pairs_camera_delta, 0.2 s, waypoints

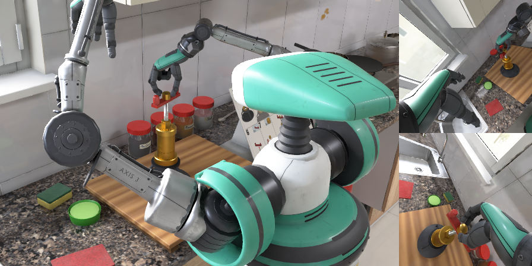R -101 -124 1507, -4 88 47, -100 -7 6, 26, tips 15 27 125, 24 68 125, 7 67 125, -10 40 66, -22 39 60. L -206 -190 1064, -3 88 48, 48 43 -77, 96, tips 15 12 123, 21 -106 124, 4 -106 125, -13 -107 122, -28 -104 102. Base. Camera 972, 4 -88 -47

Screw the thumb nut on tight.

R: position x=+0 y=+1 z=+0 rotation rx=-0.1 ry=-1.0 rz=-0.3 grip=-12 thumb thumb_x=+0 thumb_y=+3 thumb_z=+0 index index_x=+0 index_y=-8 index_z=+0 middle middle_x=+0 middle_y=-8 middle_z=+0 ring ring_x=+0 ring_y=+0 ring_z=+0 little little_x=+1 little_y=+0 little_z=-1 | L: position x=+0 y=+0 z=-1 | base forward=+0 left=+0 turn_left=+0.0
